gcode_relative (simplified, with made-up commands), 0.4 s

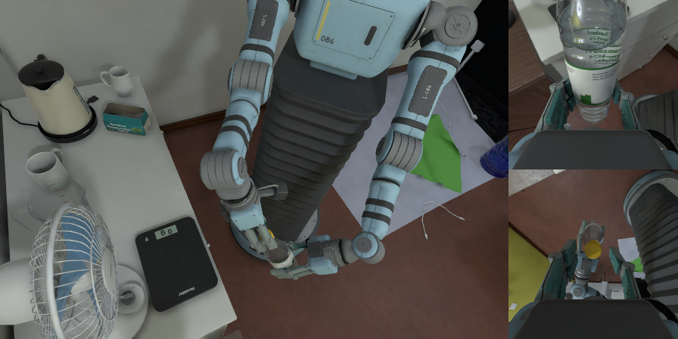R 541 -37 1076, -7 41 -91, -88 -45 -13, 55. L 528 36 909, 20 -73 -65, -97 -24 -3, 53. Camera 815 -41 1684, -57 -9 -82, -32 94 12

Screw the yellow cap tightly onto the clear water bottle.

T1 G91 G1 X0.0 Y-34.2 Z24.3 A5.8 B-9.4 C10.9 S66.7
T2 G91 G1 X0.0 Y0.0 Z0.0 A0.0 B0.0 C0.0 S45.6
